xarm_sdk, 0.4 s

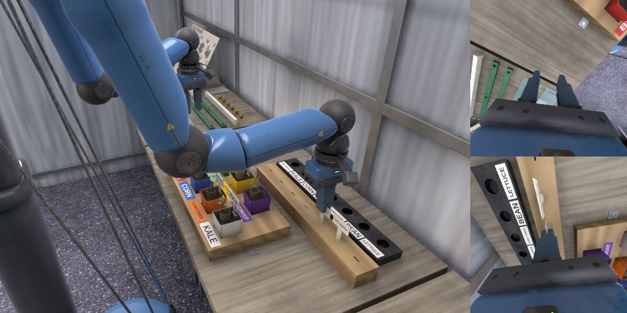R 495 -299 943, 0 0 -100, -99 17 0, 1. L 454 282 1001, 0 0 -100, -98 -17 0, 35. Base. Camera -31 -737 1457, 47 73 -50, 84 -55 -1
right.set_servo_cartesian([494.6, -299.3, 942.6, -179.8, 0.2, -99.8])
right.set_gripper_position(6)
left.set_servo_cartesian([453.6, 281.7, 1001.3, 179.9, -0.1, -80.0])
left.set_gripper_position(320)
base.move(0.0, 0.0, 0.0)

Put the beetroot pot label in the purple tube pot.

right.set_servo_cartesian([494.7, -299.7, 964.9, -179.8, 0.2, -99.8])
right.set_gripper_position(0)
base.move(0.0, -0.1, 0.0)
